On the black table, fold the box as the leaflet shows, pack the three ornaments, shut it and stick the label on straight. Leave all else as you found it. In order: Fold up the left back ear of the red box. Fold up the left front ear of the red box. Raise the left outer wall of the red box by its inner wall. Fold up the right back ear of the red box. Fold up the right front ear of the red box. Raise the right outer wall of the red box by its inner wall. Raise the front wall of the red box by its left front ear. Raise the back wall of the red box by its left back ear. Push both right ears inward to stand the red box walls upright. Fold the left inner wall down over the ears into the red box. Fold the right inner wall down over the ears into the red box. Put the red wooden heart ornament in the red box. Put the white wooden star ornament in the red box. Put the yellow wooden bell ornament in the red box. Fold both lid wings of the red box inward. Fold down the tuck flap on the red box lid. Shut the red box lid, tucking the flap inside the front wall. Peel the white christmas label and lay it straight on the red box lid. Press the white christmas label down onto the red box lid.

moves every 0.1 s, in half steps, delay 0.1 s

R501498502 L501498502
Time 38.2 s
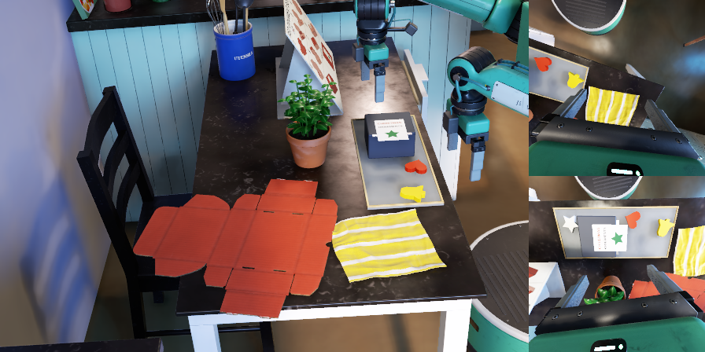C534 R545708647500600500515500401110e572665735 L582714567500600501516501401110e649673503

E496510
E487535
E475567
E466590
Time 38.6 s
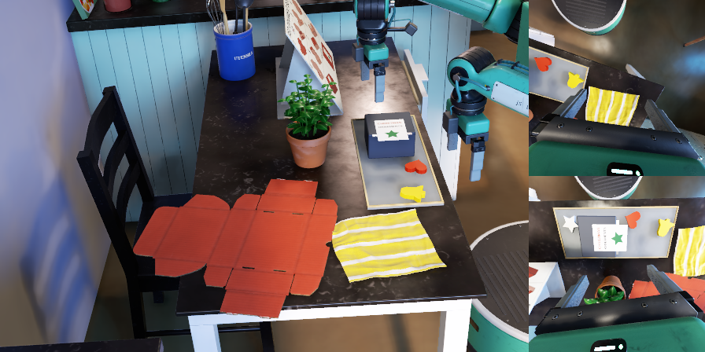C534 R545708647500600500515500401110e572665735 L582714567500600501516501401110e649673503

E464594
E471576
hold
hold
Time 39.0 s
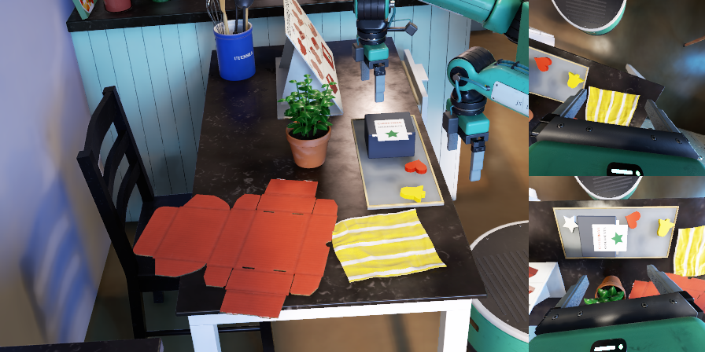C534 R545708647500600500515500401110e572665735 L582714567500600501516501401110e649673503

hold
hold
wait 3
L502496502
R502490502e498494498 L502490502e496492502
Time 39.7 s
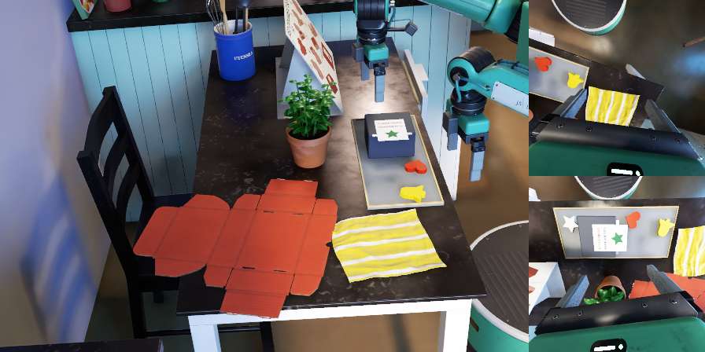C534 R545708647500600500515500401110e572665735 L582714567500600501516501401110e649673503

R502478502e498482498 L502478502e496480502
R502468502e498472498 L502468502e496470502
R502460502e498464498 L502460502e496462502
R502452502e500458498 L502450502e496456502
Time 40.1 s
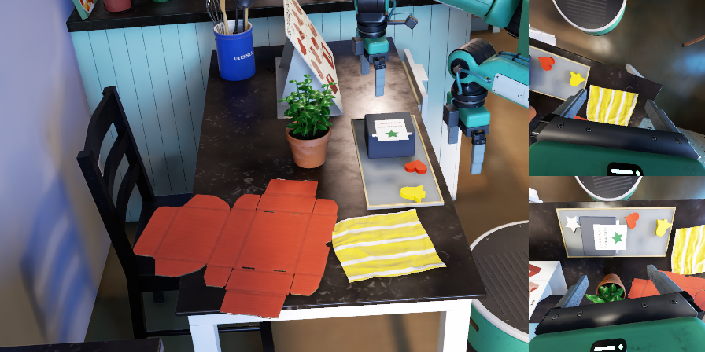C534 R545702647500600500515500401110e572659734 L582708567500600501516501401110e649667503

R502446502e500456498 L502446502e496454502
R502448502e500458498 L502448502e496454502
R502454502e498460498 L502454502e496456502
R502456504e498460498 L502454502e496456502
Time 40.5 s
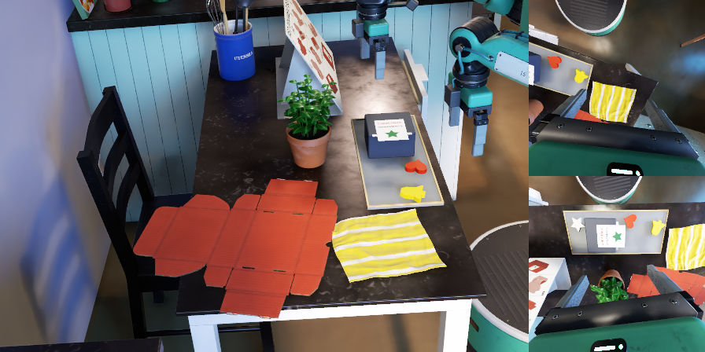C534 R545691647500600500515500401110e572649734 L582697567500600501516501401110e649657504

R502456504e500458498 L502454502e496458502
R502458502e500462498 L502458502e496460502
R502462502e498466498 L502462502e496462502
R502462502e498466498 L502462502e496462502
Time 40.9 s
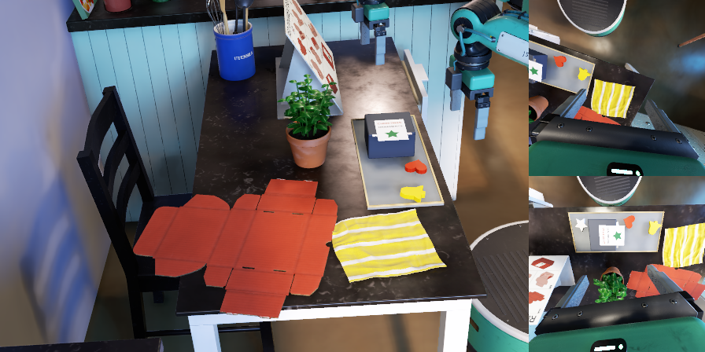C534 R545682647500600500515500401110e572640734 L582688567500600501516501401110e649648504

R502460502e498464498 L502460504e496462502
R502460502e498464498 L502460504e496462502
R502460502e498464498 L502460502e496462502
R502460504e498464498 L502460502e496462500
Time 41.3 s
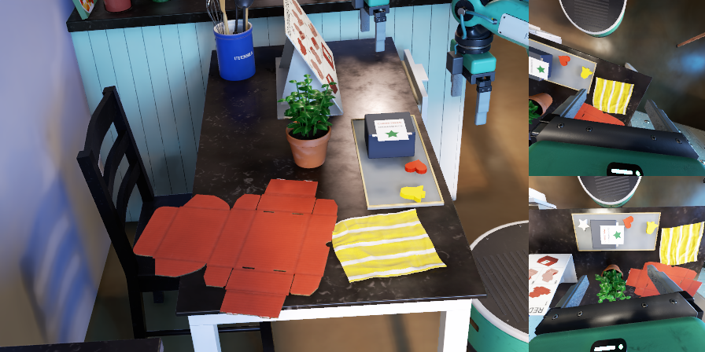C534 R545674647500600500515500401110e572633734 L582680567500600501516501401110e649641504

R502458504e498462498 L502458502e496460502
R502458502e498462498 L502458502e496460502
R504458502e498462498 L504458502e496460502
R504458502e498462498 L504456502e496458502
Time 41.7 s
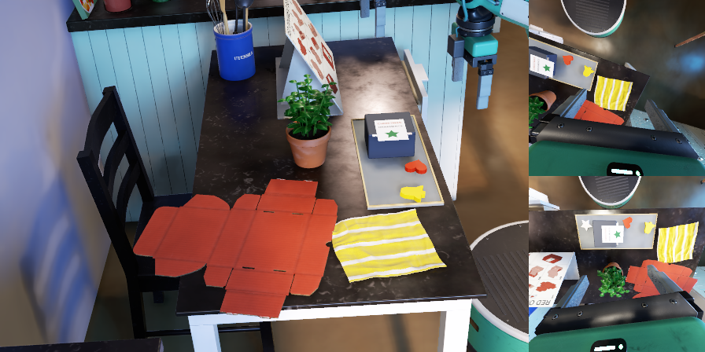C534 R545664647500600500515500401110e572622734 L582671567500600501516501401110e649630504

R502462502e498462498 L502460502e496460502
R502470502e498466500 L502470504e496462500
R502482504e498480500 L502482504e496476500
R502492504
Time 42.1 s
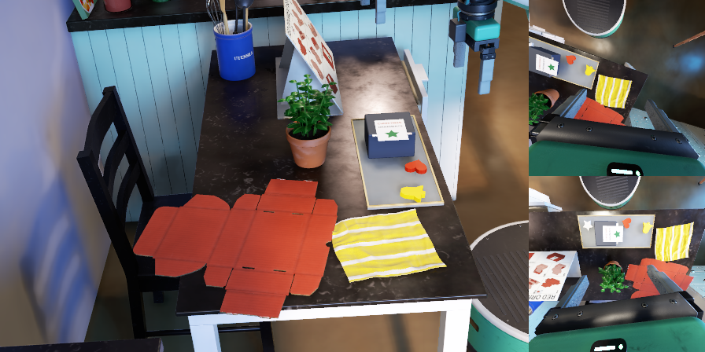C534 R545658647500600500515500401110e572615735 L582664567500600501516501401110e649623503

hold
hold
L502494502
hold
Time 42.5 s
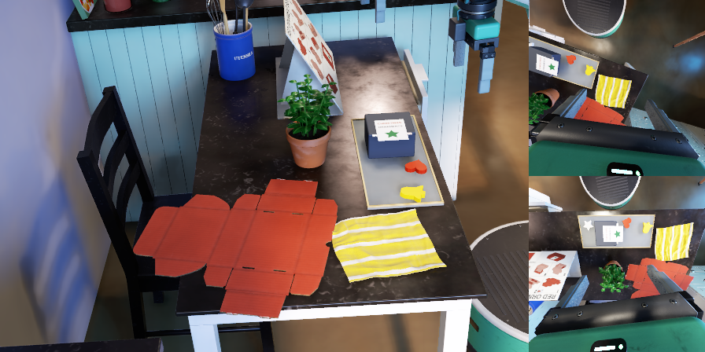C534 R545658647500600500515500401110e572615735 L582664567500600501516501401110e649623503

B501501500
R502498502 B504505498
B511513494
B519522490
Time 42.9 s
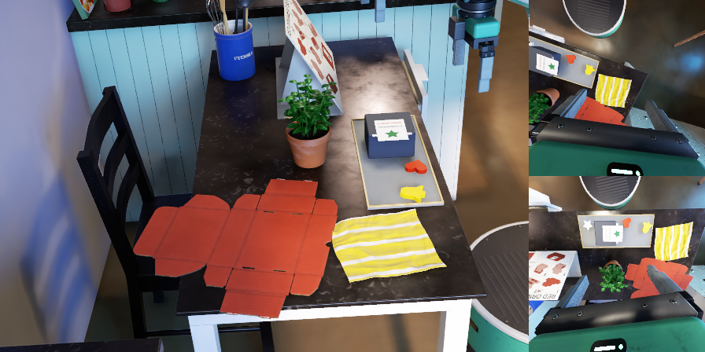C534 R545658646500600500514500401110e572615734 L581664566500600501515501401110e648623503

B527529487
B533536484
B538541481
B541545479
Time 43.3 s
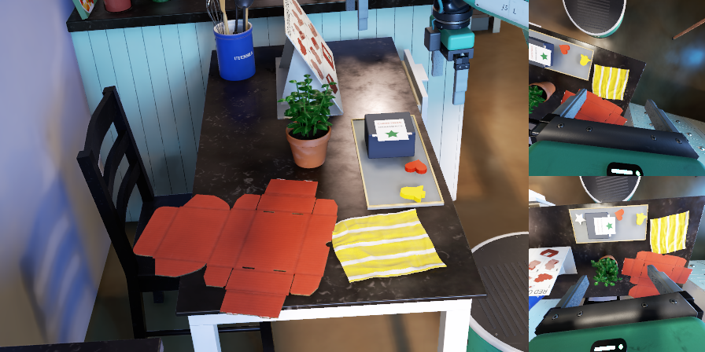C534 R531658635500600500509500400110e563615721 L563664553500600501510501401110e626623486

B543547479
B543548478
B543547479
B541545480
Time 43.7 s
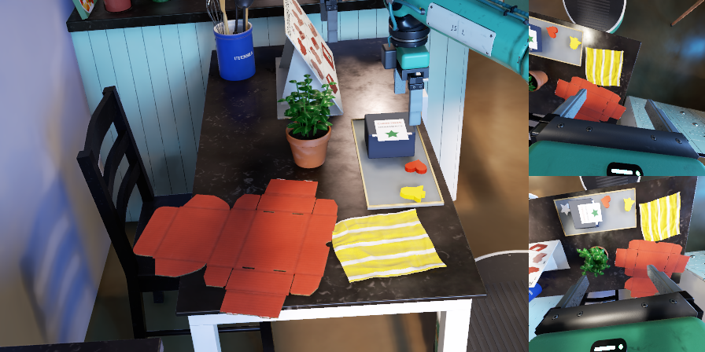C534 R516658624500600500503500400110e554615710 L544664540500600501504501400110e606623472

B537541481
B532536483
B526529487
B519522491
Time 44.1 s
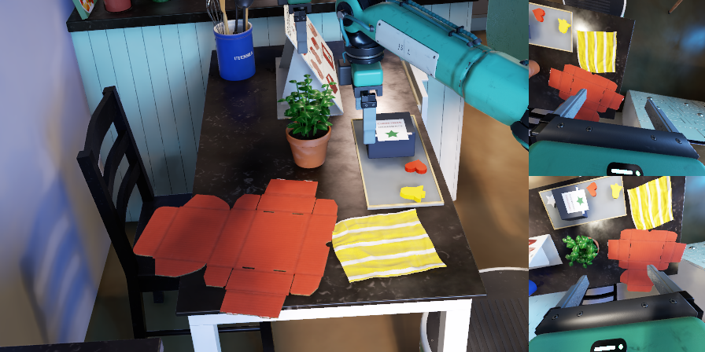C534 R501658614500600500498500400110e544615698 L524664529500600501499501400110e582623457

B512513494
hold
hold
hold
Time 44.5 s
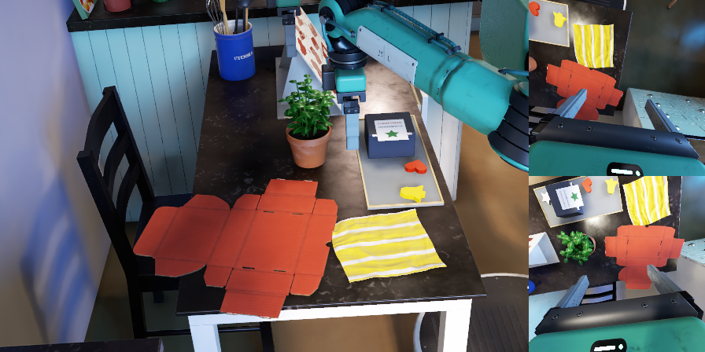C534 R498658612500600500497500400110e540615694 L519664527500600501497501400110e573622452

hold
hold
hold
hold
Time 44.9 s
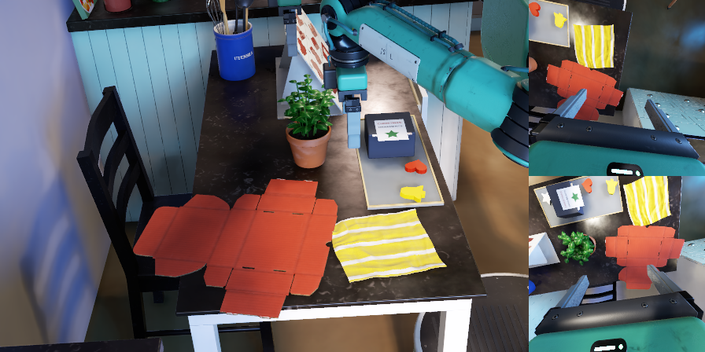C534 R497658612500600500497500400110e540615693 L519664526500600501497501400110e573623452

hold
hold
hold
hold
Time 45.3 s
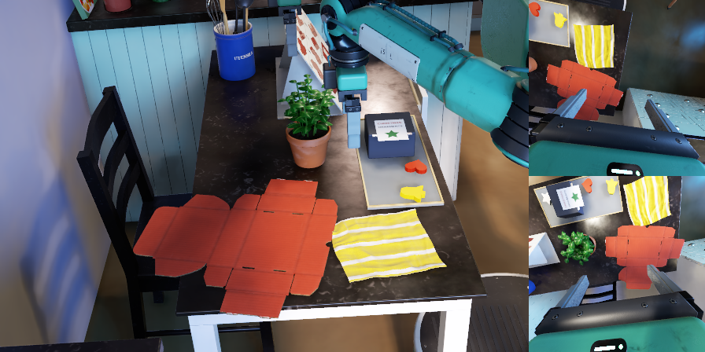C534 R498658612500600500496500400110e540615693 L519664527500600501497501400110e573623452

R504500499
R507504495495502497500
R512506486491506493500e498504498
R515510478488508490500e497502496
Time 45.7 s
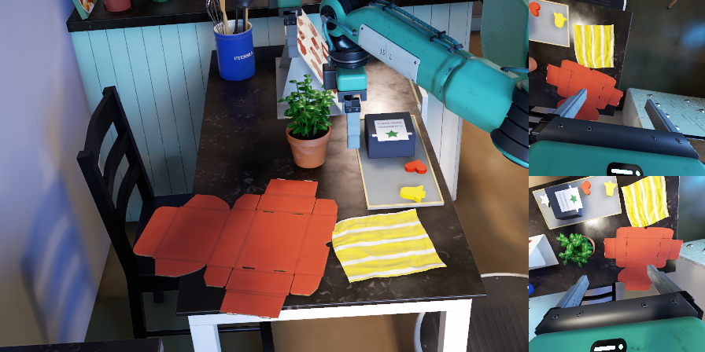C534 R498659611502600498495498400110e540615693 L519664526500600501497501400110e573623452

R520512471484510488500e495506495
R523514462482514484500e495510497
R526512456477518479500e493510495
R529510447474522473500e493510495
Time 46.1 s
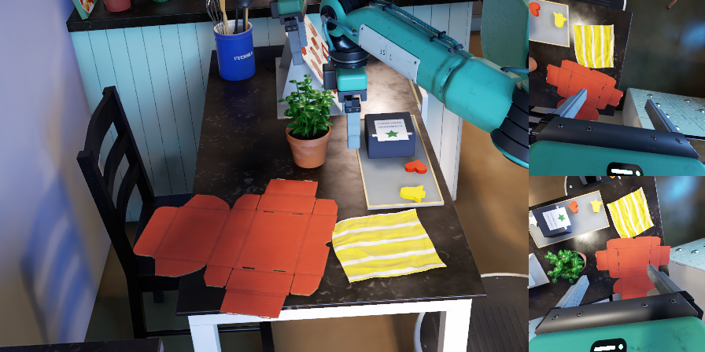C534 R503662601514597483483485403110e539616693 L519664526500600501497501400110e573623452

R532508443473526469500e493512493
R532506437471530466500e493514493
R529500431470536462500e494516497
R524492430470542458500e491516493
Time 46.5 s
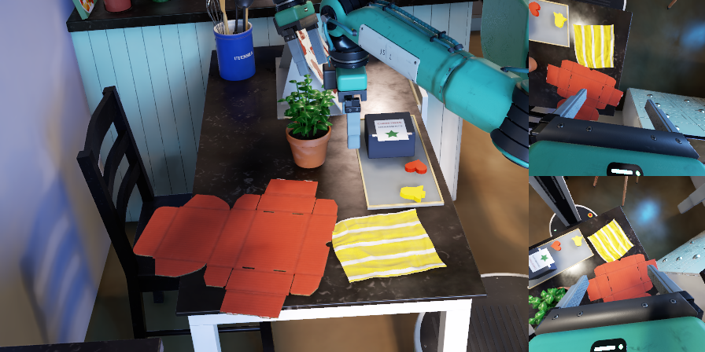C534 R509664587531585458456473414110e538618691 L519664526500600501497501400110e573623452

R516486427469546452500e491518493
R506480428470550446500e491518493
R492476430473556439500e491520493
R475474435475560435500e491520493
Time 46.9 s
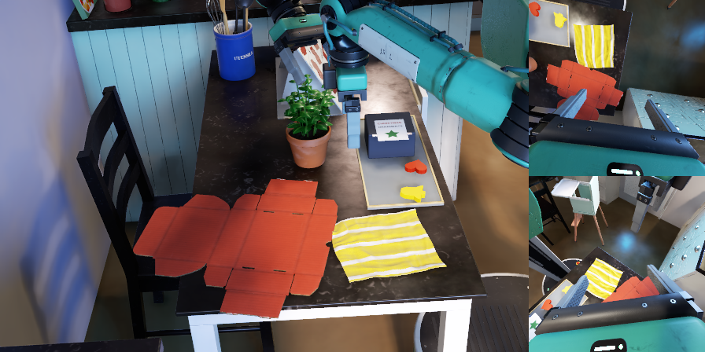C534 R511661573538562432424480439110e537620691 L519664526500600501497501400110e573623452

R457476441476564431500e491522493
R440482450479566426500e491522493
R424494462483570422500e489524491
R408508475484572417500e491524493
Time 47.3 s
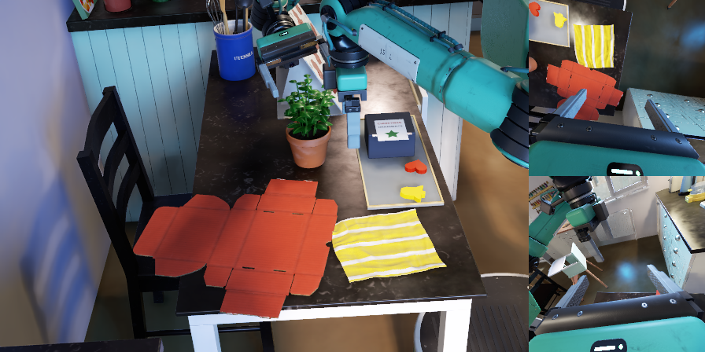C534 R500657560524531408404523483110e535624689 L519664526500600501497501400110e573623452

R398524490486574415500e491524491
R392546505490574413500e491524491
R392568523491574410500e491524491
R398588539493576410500e493524493
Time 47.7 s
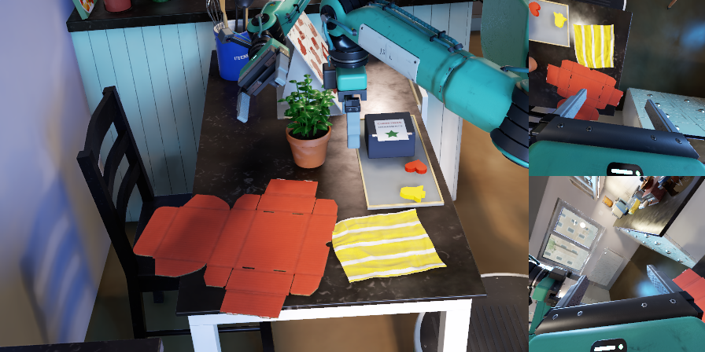C534 R477664559486519403441577523110e533628687 L519664526500600501497501400110e573623452

R411608553497576409500e493522491
R429624567500576411500
R448632576500576413500e493522491
R469636581502574415500e492518485
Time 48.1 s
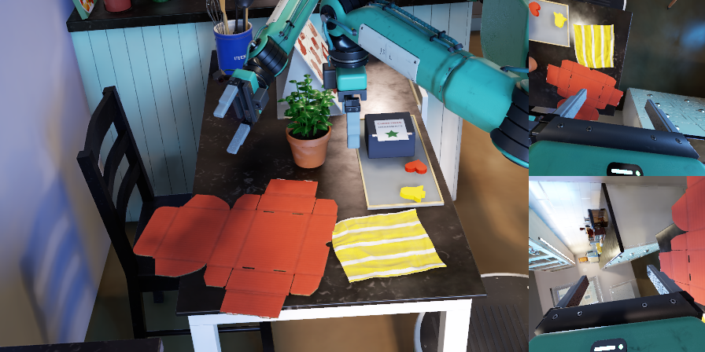C534 R457693573451542423530590531110e532634686 L519664526500600501497501400110e573623452

R490632584503572419500e494510485
R506620584503572423500e493506481
R519604578506570426500e495502478
R528584571505566433500e495500478
